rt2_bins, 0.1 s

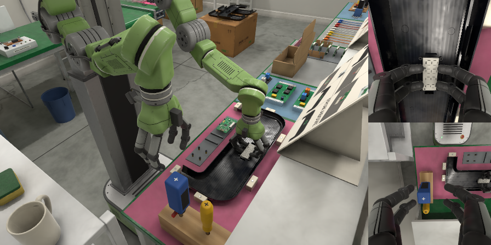R 497 -288 1058, 0 0 -100, -1 100 0, 60, tips 18 -38 147, 18 38 147, -18 38 147, -18 -38 147. L 551 66 784, 5 0 -100, 100 2 5, 23, tips 18 21 131, 18 -18 130, -18 -19 130, -18 20 131. Base. Camera 798 -567 1477, -50 58 -64, 79 61 -7

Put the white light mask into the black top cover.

0 128 128 128 128 128 128 133 128 128 128 128 128 128 128 128 128 128 128 128 129 128 130 128 128 128 198 128 129 128 128 127 128 128 127 128 128 129 128 128 128 128
